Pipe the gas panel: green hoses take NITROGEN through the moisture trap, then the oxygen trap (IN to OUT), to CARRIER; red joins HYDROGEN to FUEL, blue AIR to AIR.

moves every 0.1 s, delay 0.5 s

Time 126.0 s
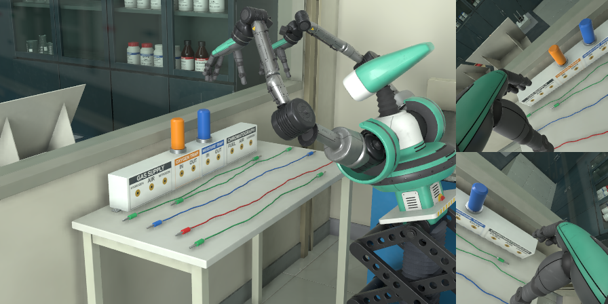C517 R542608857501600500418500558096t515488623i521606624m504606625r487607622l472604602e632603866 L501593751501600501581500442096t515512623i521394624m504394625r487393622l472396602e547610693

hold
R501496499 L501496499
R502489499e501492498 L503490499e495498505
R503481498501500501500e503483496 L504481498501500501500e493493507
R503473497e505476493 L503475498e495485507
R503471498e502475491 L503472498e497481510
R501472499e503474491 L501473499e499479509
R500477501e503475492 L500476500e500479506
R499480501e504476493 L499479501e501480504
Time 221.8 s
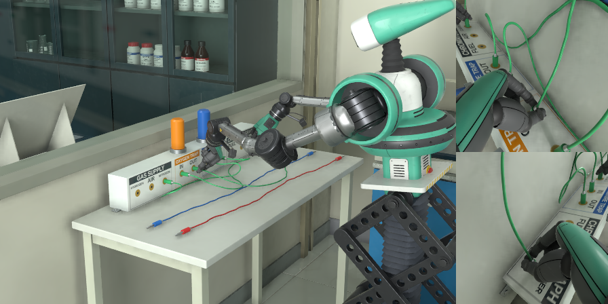C517 R528686894460572556450534421000t518537624i517557625m507543570r490541561l479538556e624632840 L473685810432572513450466421000t524463624i516440626m507456567r491460559l479461553e535639716

R540479485499524506500i500498500 L507478450506478501500t495506500i500496500m500500505r499499504
R543489488499527507500t500501500 L499489440506474501500m500500503l500500502
R543497490499528507500 L493498434506473500500t498501500m500500502r500500502l500500502
R543500491498529507500 L491501433507473500500r500500502
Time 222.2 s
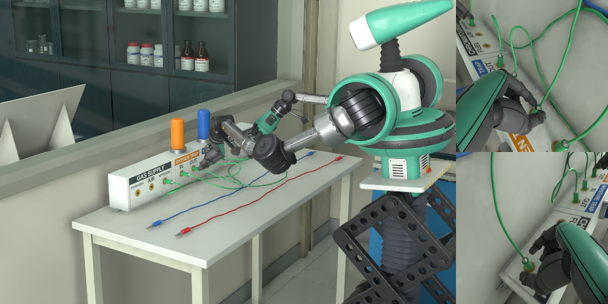C517 R533679891464571560442533426018t515523624i515571625m506543574r490540566l479539559e636632844 L477679806431572508457468416008t521469624i515435625m507456568r491460560l479461554e534642709

R543501492498529507500 L490501433506473501500t499500500r500500502l500500502
R544501493499529507500 L490501433506472501500
R544500493499530507500 L489501432506472500500
R544500493499530508500 L489502432506473500500
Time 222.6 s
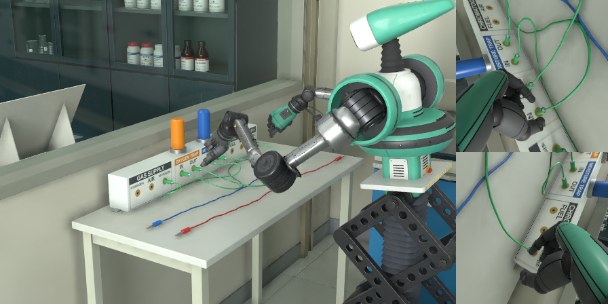C517 R551673886482569570416526453016t515525624i515569625m506543574r490541566l479539559e660629846 L479673782430571491488476404016t516475624i515431625m507457573r490459564l479461557e535650688

R544500493499530507500 L489502432506473501500
R544501494499530507500 L489504432506473501500
R545504495499530507500 L489508432506473501500
R546510495498529506500 L490514434505474500500
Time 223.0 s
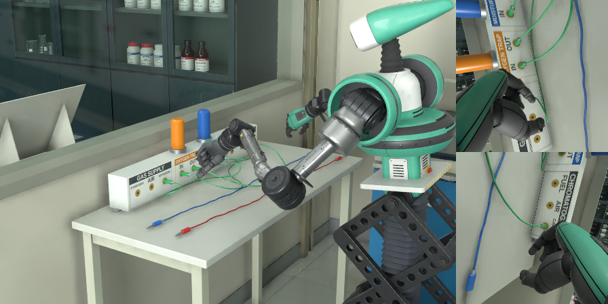C517 R568674884502570571403517485016t515525624i515569625m506543574r490541566l479539559e672625845 L477673757435571475521485403016t515475624i515431625m507457574r490459566l478461559e540653673

R543522495498526505500 L491524442504479500500
R538532496499522504500 L493531452503484500500
R528532498500516503500 L495529466501489500500
R518523499500509501500 L497521479500494500500
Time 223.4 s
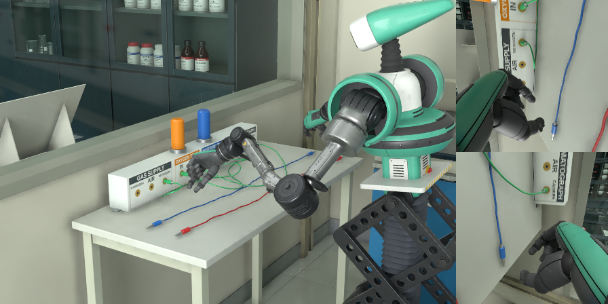C517 R590674881525573564405505531016t515525624i515569625m506543574r490541566l479539559e682613844 L473675725448575458559495420016t515475624i515431625m507457574r490459566l478461559e549652652

R509512500500504500500 L499511491500497501500
hold
hold
hold
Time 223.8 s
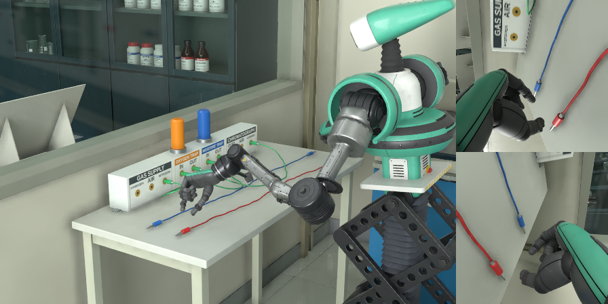C517 R605684879537576553418500557016t515525624i515569625m506543574r490541566l479539559e684609843 L471684706459577451576499435016t515475624i515431625m507457574r490459566l478461559e555651644

R499504498 L499504499
R499509496 L499508498500499499500
R499514495499500500500 L500512498
R498515495 L500513498500499500500
